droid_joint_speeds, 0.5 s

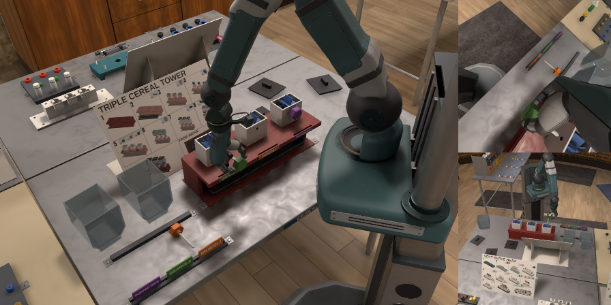R joints 3 28 129 26 -56, 394 -55 984, -41 -46 -78, 44 65 -62, 18, tips 15 24 124, 15 70 125, 7 44 63. Torso joints 763. Base. Camera 136 802 1811, 24 -71 -66, -96 -28 -4

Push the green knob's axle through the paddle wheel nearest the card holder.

[0.03, 0.09, -0.06, -0.03, 0.01, 0.97, 0.000, 0.000, 0.000, 0.000, 0.000, 0.000, 0.000, 0.000, 0.000, 0.000, 0.000, 0.000, 0.000]
